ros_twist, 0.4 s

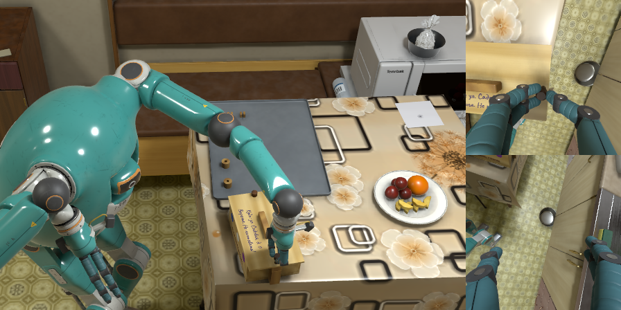R 286 -377 1083, 39 -1 -92, 62 -73 28, 126, tips 0 -75 146, 12 74 147, -12 74 147. L 606 -42 872, -4 7 -100, 51 -86 -8, 6, tips 0 12 144, 12 -12 146, -12 -11 146. Base. Camera 775 -1070 2241, -21 69 -70, 95 32 3

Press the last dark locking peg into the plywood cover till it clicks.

right_twist: {linear: {x: 0.000, y: 0.000, z: 0.000}, angular: {x: 0.00, y: 0.00, z: 0.00}}
right_gripper: {position: 0.126}
right_thumb: {thumb_x: 0.000, thumb_y: 0.000, thumb_z: 0.000}
right_index: {index_x: 0.000, index_y: 0.000, index_z: 0.000}
right_middle: {middle_x: 0.000, middle_y: 0.000, middle_z: 0.000}
left_twist: {linear: {x: 0.000, y: 0.000, z: -0.045}, angular: {x: 0.00, y: 0.01, z: 0.00}}
left_gripper: {position: 0.000}
left_thumb: {thumb_x: 0.000, thumb_y: 0.000, thumb_z: 0.000}
left_index: {index_x: 0.000, index_y: 0.000, index_z: 0.000}
left_middle: {middle_x: 0.000, middle_y: 0.000, middle_z: 0.000}
cmd_vel: {linear: {x: 0.000, y: 0.000}, angular: {z: 0.000}}
